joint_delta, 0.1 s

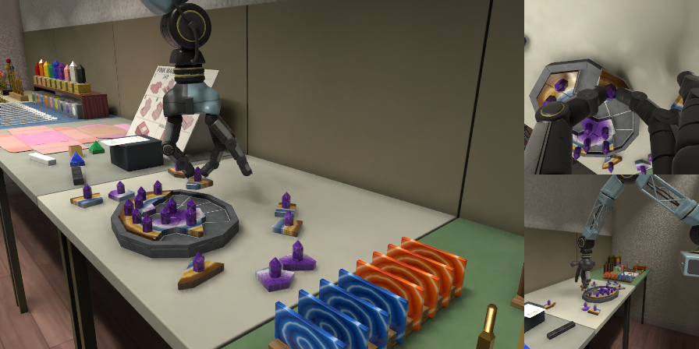R joints -20 50 -20 101 27 31 21, 743 58 936, 4 -2 -100, 80 -60 5, 10, tips 0 -18 175, 30 98 175, 0 15 178, -30 101 174. Torso joints 646. Base. Camera 279 -646 1171, 65 70 -29, 74 -68 1

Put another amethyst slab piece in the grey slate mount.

R500494493530511482523490t500513495i500499501m500479491r500498501 B500500500
